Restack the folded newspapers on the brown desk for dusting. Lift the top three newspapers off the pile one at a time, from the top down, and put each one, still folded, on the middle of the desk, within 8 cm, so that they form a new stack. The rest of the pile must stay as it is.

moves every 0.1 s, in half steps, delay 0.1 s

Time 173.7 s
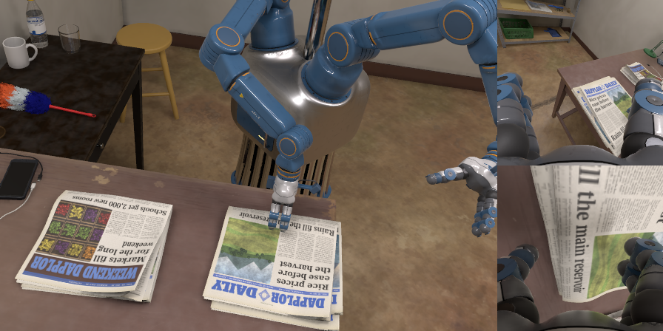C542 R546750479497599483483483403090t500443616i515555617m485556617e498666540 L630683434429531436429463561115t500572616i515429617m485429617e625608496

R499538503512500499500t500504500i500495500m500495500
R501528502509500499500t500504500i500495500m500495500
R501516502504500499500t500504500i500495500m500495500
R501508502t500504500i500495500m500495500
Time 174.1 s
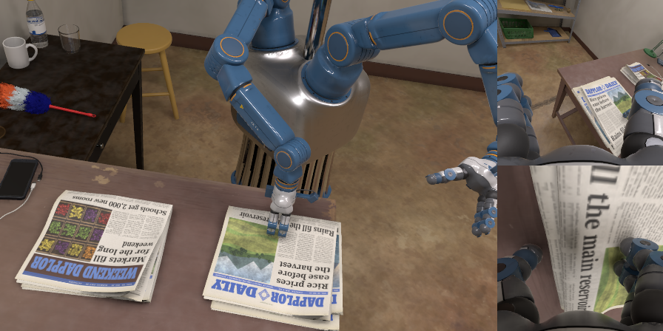C542 R546758480498600491483491402080t500448616i515551617m485550617e502672539 L630683434429531436429463561115t500572616i515429617m485429617e625607496

R499504503502500499500t500504500i500495500m500495500
R501504504t500504500i500494500m500495500
R501504509500500500500t500505500m500495500
R501504509t500505500i500494500m500495500
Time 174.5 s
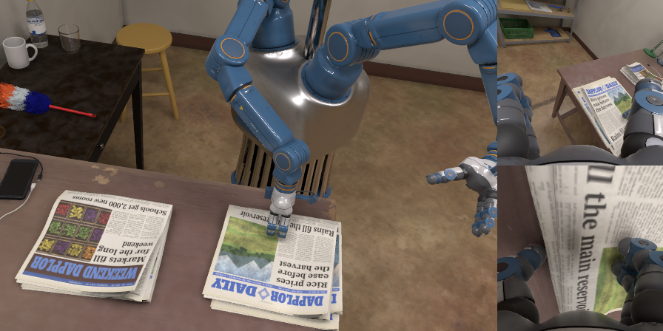C542 R546758480499600491483491402073t500452616i515548617m485548617e501673539 L630683434429531436429463561115t500572616i515429617m485429617e625608496

R501502509498500501500t500505500i500492500m500495500
R501502509t500505500i500494500m500495500
R501502509498500501500t500505500i500492500m500493500
R501502509497500502500t500505500i500489500m500490500
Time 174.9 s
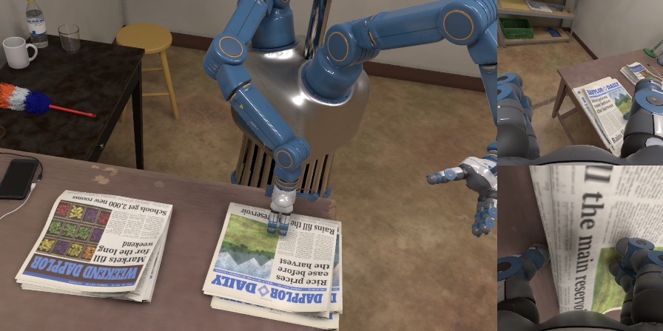C542 R546758481499599489483489402067t500456616i515546617m485545617e500672540 L630683434429531436429463561115t500572616i515429617m485429617e625608496

R501502509496500501500t500505500i500488500m500493500
R501502509496500501500t500505500i500489500m500493500
R502502511496500501500t500506500i500493500m500495500
R501500509494500502500t500506500i500502500m500495500
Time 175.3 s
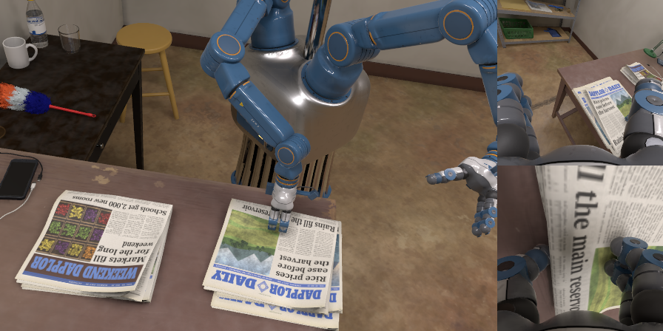C542 R546758482498599485483485403056t500460616i515539618m485540618e499671540 L630683434429531436429463561115t500572616i515429617m485429617e625608496

R501500509494500502500t500506500m500494500
R502502506496500501500t500505499
Rt500502499i501499500m500498499
Rt500506498i501493499m500493498
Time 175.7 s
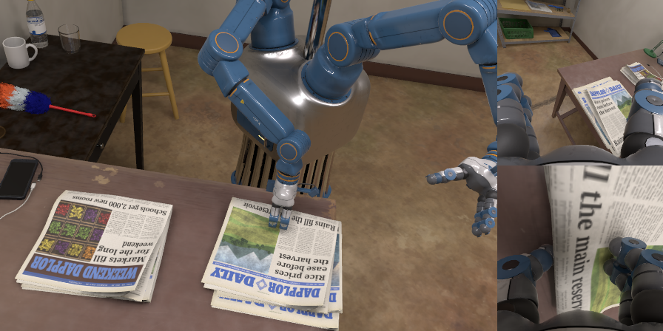C542 R547758484497598480484480403051t500465616i514540618m485539619e497670541 L630683434429531436429463561115t500572616i515429617m485429617e625608496

Rt500511496i501489498m500489497
Rt500514495i500487497m500486496
Rt500513495i500489497m500486496
Rt500511496i500490498m500487497
